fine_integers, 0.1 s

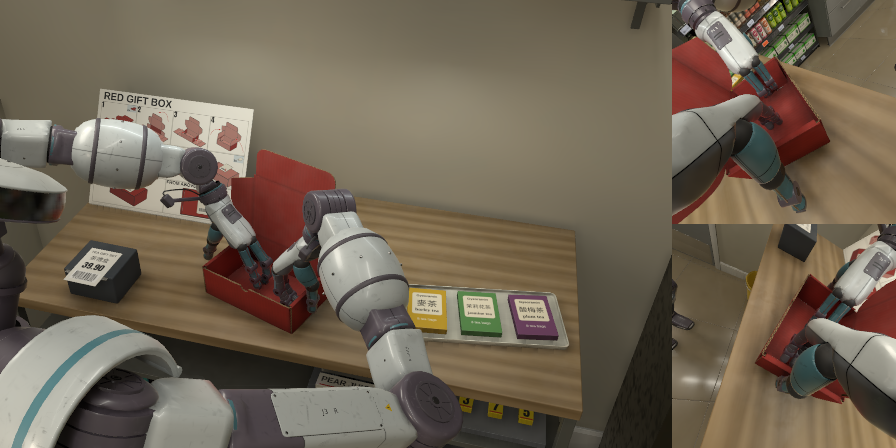R 695 -111 43, -2 -31 -95, 6 95 -31, 30, tips 21 45 153, 30 95 155, 5 96 155. L 736 105 27, 2 8 -100, 6 99 8, 119, tips 21 17 151, 30 -133 152, 6 -135 153. Base. Camera -255 -677 1057, 72 38 -59, 48 -88 2
69518,-11142,4346,-1056,-30860,4961,2953,2142,4511,15340,3002,9458,15506,545,9550,15514,73565,10524,2680,990,31245,1244,11900,2117,1689,15064,2991,-13257,15208,551,-13525,15255,0,0,0

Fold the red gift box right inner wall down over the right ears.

69635,-11327,4114,-1073,-30818,5049,2527,2142,4852,15341,3001,9257,15422,545,9414,15460,73530,11066,1548,1010,31330,2128,11551,2123,1704,15060,2998,-13250,15212,654,-11969,15555,1,-6,2
